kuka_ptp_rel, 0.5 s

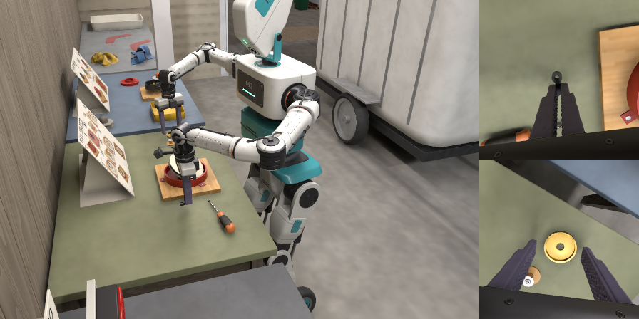R joints 88 88 -97 120 -95 82 -69, 344 -412 897, 1 0 -100, -98 -18 -1, 72. L joints 81 38 -84 94 83 -91 45, 489 181 905, 0 0 -100, -18 -98 0, 7. Torso joints 376. Base. Camera 873 1316 1745, -40 -77 -50, -89 46 0

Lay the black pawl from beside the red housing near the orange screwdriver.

R: PTP_REL {A1 0.42, A2 0.13, A3 0.56, A4 0.13, A5 0.49, A6 0.84, A7 -0.06}
L: PTP_REL {A1 -1.38, A2 -0.15, A3 -0.54, A4 -0.42, A5 -1.19, A6 1.36, A7 -0.19}
L: GRIP(0.0)
